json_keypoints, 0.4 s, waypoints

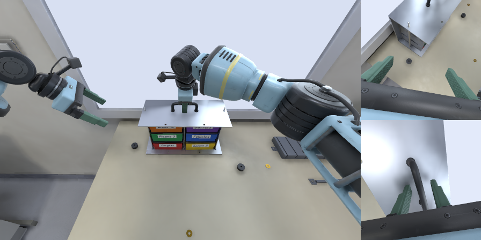R 622 -18 223, 25 0 -97, 97 -1 25, 40. L 513 257 287, 24 -53 -81, -92 -40 0, 110. Base. Head 0 44. Camera 153 0 594, 72 0 -70, 0 -100 0
{"right": {"points": [593.0, -17.9, 339.7, 593.1, -17.8, 215.9, 651.7, -18.7, 230.7]}, "left": {"points": [484.3, 320.8, 384.8, 453.1, 230.9, 286.9, 572.2, 283.2, 287.3]}, "base": [0.0, 0.0, 0.000], "head": [-0.001, 0.768]}

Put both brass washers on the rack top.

{"right": {"points": [585.3, -21.7, 363.6, 585.4, -21.6, 239.9, 644.0, -23.0, 254.7]}, "left": {"points": [470.9, 303.8, 375.4, 458.6, 224.0, 275.9, 539.9, 262.6, 275.6]}, "base": [-0.2, -0.2, 0.000], "head": [-0.003, 0.768]}
